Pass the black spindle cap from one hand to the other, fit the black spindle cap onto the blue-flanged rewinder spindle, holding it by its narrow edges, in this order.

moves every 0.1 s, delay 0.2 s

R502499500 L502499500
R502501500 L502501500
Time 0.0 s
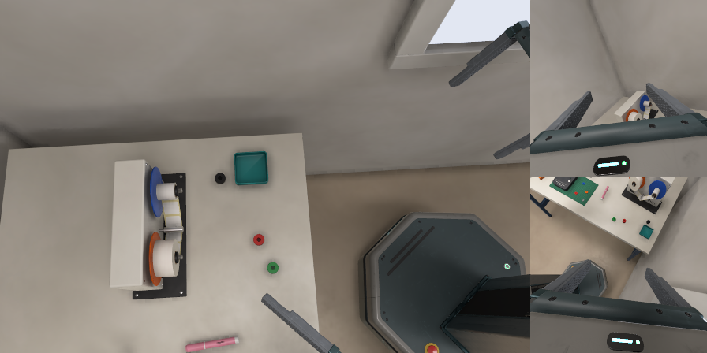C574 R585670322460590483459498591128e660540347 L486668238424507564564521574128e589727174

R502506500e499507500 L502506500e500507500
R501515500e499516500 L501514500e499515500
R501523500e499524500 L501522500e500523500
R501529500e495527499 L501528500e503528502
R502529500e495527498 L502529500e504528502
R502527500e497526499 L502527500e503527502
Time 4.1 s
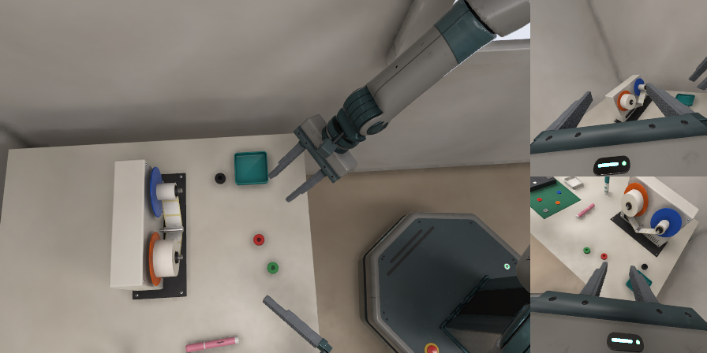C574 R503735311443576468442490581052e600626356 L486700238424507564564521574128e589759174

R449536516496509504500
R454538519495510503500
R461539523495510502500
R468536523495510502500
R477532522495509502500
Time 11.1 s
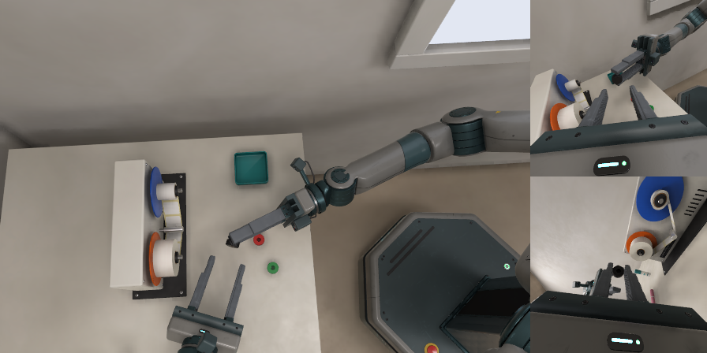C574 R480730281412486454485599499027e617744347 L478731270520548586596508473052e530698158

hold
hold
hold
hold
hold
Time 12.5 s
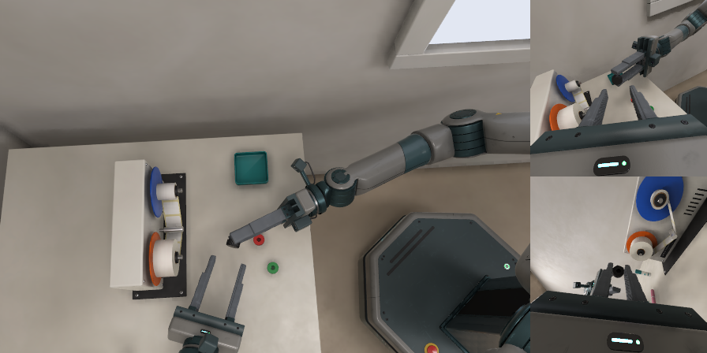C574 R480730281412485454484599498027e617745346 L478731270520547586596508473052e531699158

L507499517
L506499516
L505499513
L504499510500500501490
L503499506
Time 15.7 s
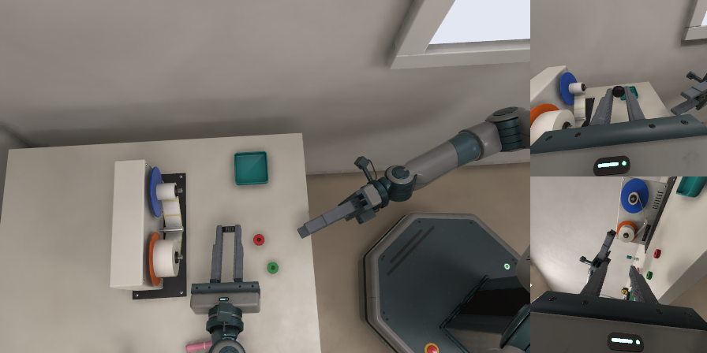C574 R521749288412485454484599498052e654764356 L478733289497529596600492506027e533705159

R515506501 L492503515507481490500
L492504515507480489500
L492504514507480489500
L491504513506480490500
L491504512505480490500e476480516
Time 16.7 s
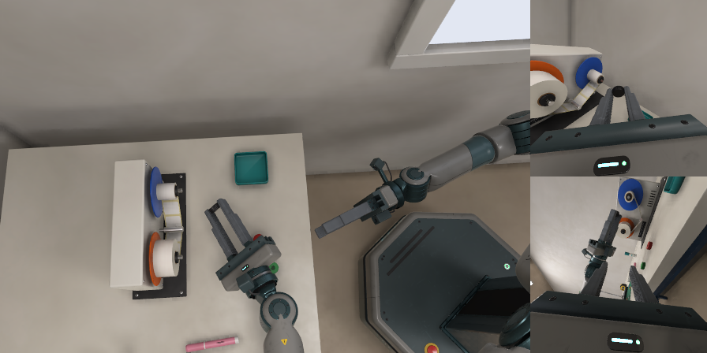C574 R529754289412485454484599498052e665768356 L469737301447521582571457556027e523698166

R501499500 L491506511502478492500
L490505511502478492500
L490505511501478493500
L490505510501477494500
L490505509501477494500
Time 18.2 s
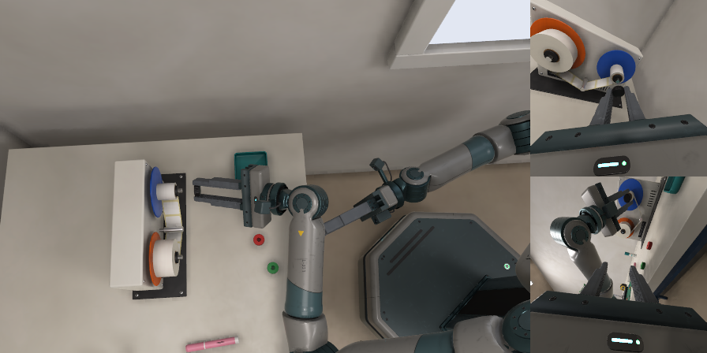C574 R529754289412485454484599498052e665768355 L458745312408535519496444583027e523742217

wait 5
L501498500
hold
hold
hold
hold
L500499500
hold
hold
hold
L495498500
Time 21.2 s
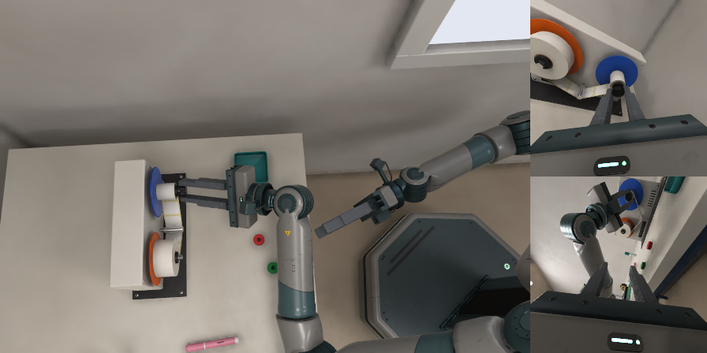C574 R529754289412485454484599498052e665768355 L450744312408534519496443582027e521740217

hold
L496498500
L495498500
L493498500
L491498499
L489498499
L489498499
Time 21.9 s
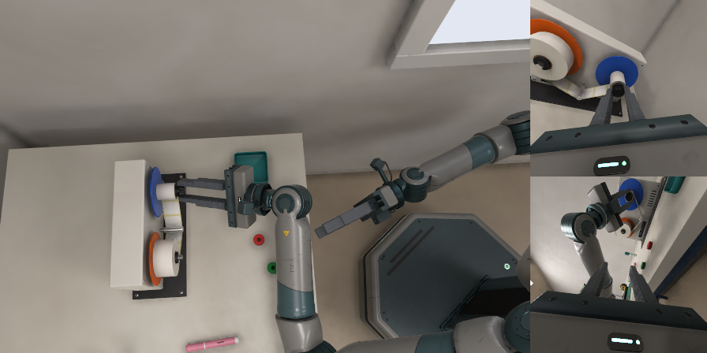C574 R529753289412485454484599498052e665768355 L449744312408535519496443582027e521740217

L491498499
L492498499500499501500
L495498500
L498498500
L500498500
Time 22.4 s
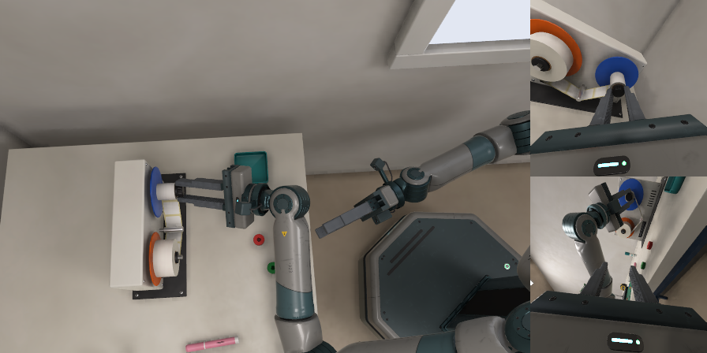C574 R529753289412485454484599498052e665768355 L448744312408535520496443582027e521739217

L502498500
L503498500
hold
L502498500
hold
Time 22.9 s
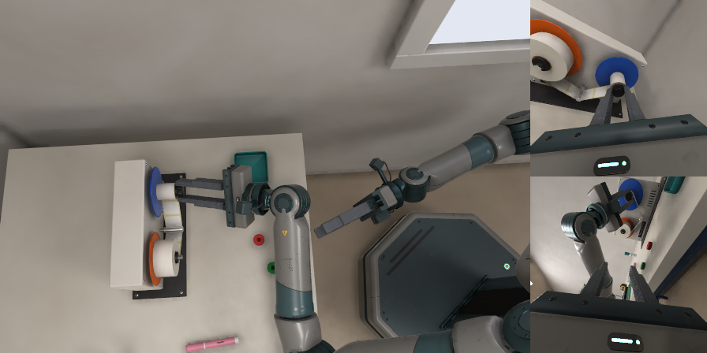C574 R529754289412486454485599498052e665768355 L448744312408534519495443582027e521740217

hold
hold
L502498500500500500533
hold
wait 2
L503498500
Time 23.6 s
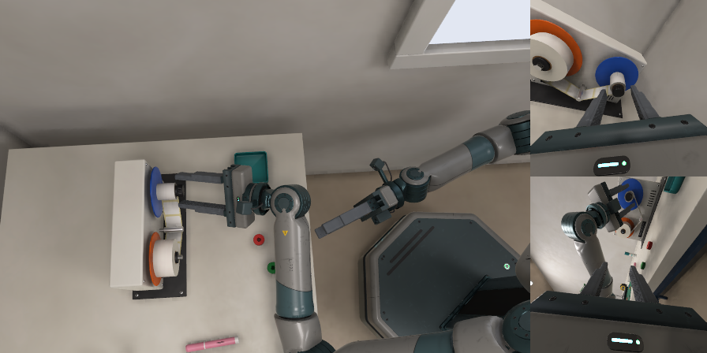C574 R529754289412485454484599498052e665768355 L448744312408534519496443582060e521740217

L510495501
L520491501
L530487502
L536485502
L538484502
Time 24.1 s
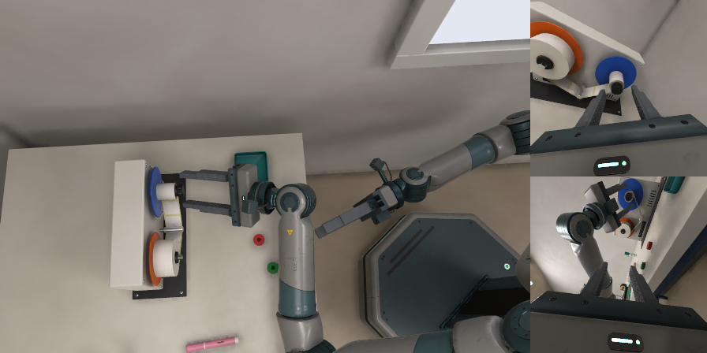C574 R529754289412486454484599498052e665768355 L451743312408534519495443582060e521740218

L536485502
L530487502
L524489502
L515492501
hold
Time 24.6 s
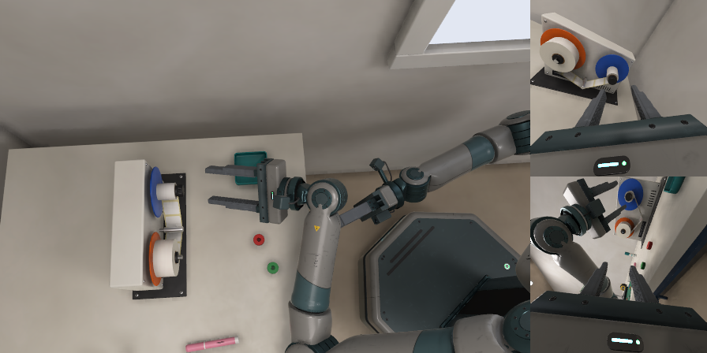C574 R529754289412485454484599498052e665768355 L467737313408534519496443582060e523743221

hold
hold
hold
hold
hold
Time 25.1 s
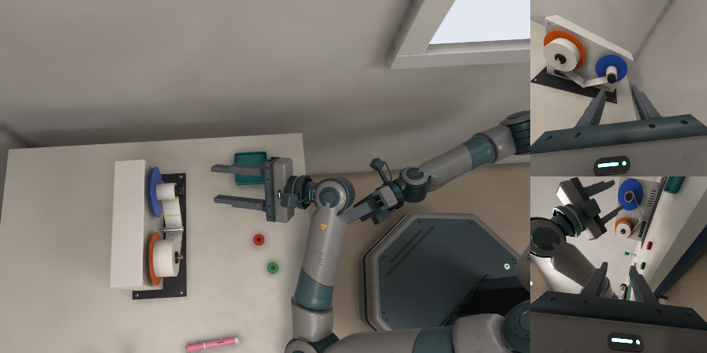C574 R529754289412485454484599498052e665768355 L470736313408534519495443582060e523744222

hold
hold
hold
hold
hold
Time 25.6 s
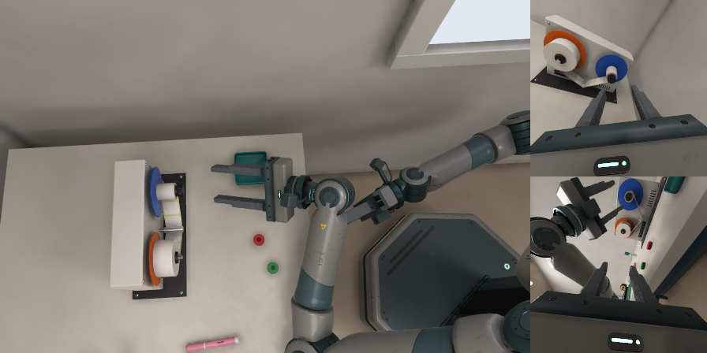C574 R529754289412485454484599498052e665768355 L470736313408534519495443582060e523744222

done
